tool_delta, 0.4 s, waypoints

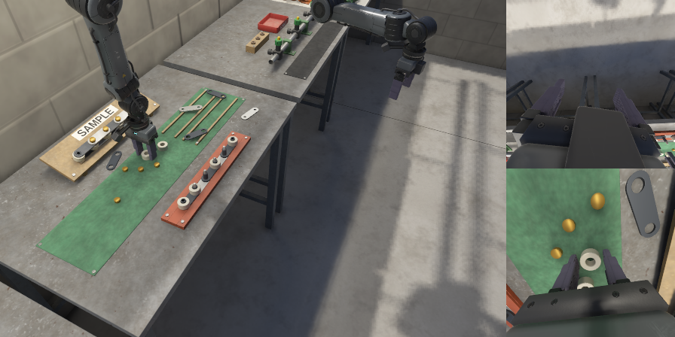R -352 855 920, 0 100 0, -90 0 43, 45. L 522 685 1080, 0 100 0, -65 0 -76, 94. Base. Camera 1726, 1 71 71, 100 -2 0

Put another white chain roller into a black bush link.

R500500502500500500460 L500500500 B500500500
